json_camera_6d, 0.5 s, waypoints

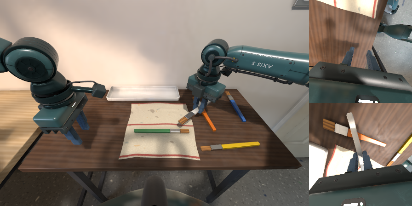R 168 19 492, 0 76 65, 64 50 -58, 15. L -204 83 358, 0 75 66, -2 66 -75, 38. Base. Head 0 41. Camera 392, 0 -75 -66
{"right": {"position": [0.168, 0.019, 0.492], "rotation": [0.766, -0.422, 0.485, 0.643, 0.498, -0.582], "gripper": 0.015}, "left": {"position": [-0.204, 0.083, 0.358], "rotation": [1.000, 0.017, -0.014, -0.022, 0.661, -0.750], "gripper": 0.038}, "base": [0.000, 0.000, 0.000], "head": [0.000, 0.717]}

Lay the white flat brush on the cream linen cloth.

{"right": {"position": [0.066, 0.041, 0.473], "rotation": [0.982, -0.123, 0.142, 0.188, 0.641, -0.744], "gripper": 0.000}, "left": {"position": [-0.204, 0.083, 0.357], "rotation": [1.000, 0.017, -0.015, -0.022, 0.661, -0.750], "gripper": 0.038}, "base": [0.000, 0.000, 0.000], "head": [0.001, 0.716]}
